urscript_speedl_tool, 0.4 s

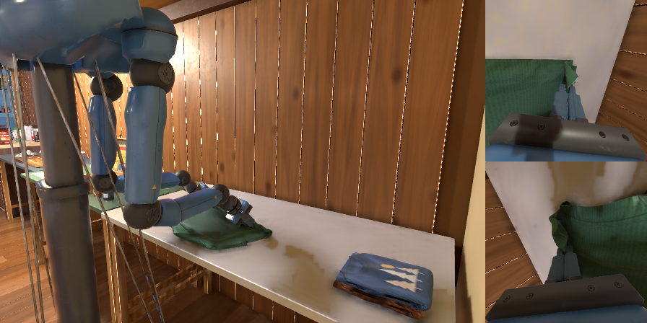R 43 449 1048, 57 71 41, -57 71 -42, 5. L -150 452 1305, 57 71 42, 57 -71 41, 6. Base. Camera 482, 0 17 98, 100 0 0

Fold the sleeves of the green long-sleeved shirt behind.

speedl(in_tool([0.000, 0.002, 0.003, 0.00, 0.00, 0.00]), a=5) # right
rq_move(209) # right
speedl(in_tool([-0.001, -0.001, -0.001, -0.01, 0.00, 0.00]), a=5) # left
rq_move(244) # left
set_base([0.000, 0.000, 0.000])
